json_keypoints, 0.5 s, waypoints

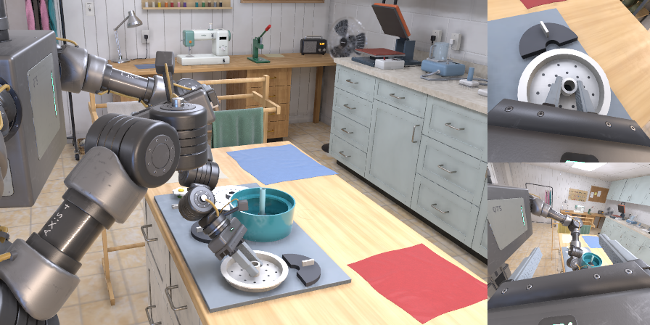R 378 -222 500, -4 100 -7, 93 6 36, 110. L 571 3 35, 65 -33 -69, -45 -89 0, 26. Base. Camera 372 -1037 713, 15 92 -36, 99 -15 2
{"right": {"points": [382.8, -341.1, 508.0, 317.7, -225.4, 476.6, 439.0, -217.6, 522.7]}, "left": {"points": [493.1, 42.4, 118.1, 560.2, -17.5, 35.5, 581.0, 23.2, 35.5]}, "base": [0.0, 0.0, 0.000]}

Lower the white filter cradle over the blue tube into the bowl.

{"right": {"points": [382.7, -341.2, 508.0, 317.6, -225.4, 476.6, 438.9, -217.7, 522.8]}, "left": {"points": [495.4, 55.8, 198.9, 565.9, 1.5, 116.3, 581.8, 34.6, 116.3]}, "base": [-0.2, 0.0, 0.000]}
